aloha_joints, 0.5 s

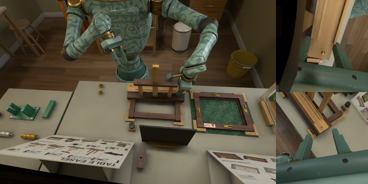R joints 69 7 -60 125 82 -126 -118, 429 74 1049, 53 46 -72, 84 -41 36, 46. L joints 84 60 -74 84 135 -118 -25, 496 374 933, -16 -18 -97, -99 -1 17, 52. Torso joints 294. Base. Camera 989 271 1584, -57 -14 -81, -12 99 -8
[1.459, 1.044, -1.296, 1.470, 2.356, -2.060, -0.430, 0.47, 1.210, 0.121, -1.040, 2.188, 1.424, -2.207, -2.066, 0.42, 0.294, 0.000, 0.000, 0.000]

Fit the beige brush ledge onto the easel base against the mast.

[1.436, 1.047, -1.291, 1.473, 2.339, -2.036, -0.447, 0.38, 1.210, 0.120, -1.040, 2.186, 1.423, -2.206, -2.067, 0.42, 0.294, 0.000, 0.000, 0.000]
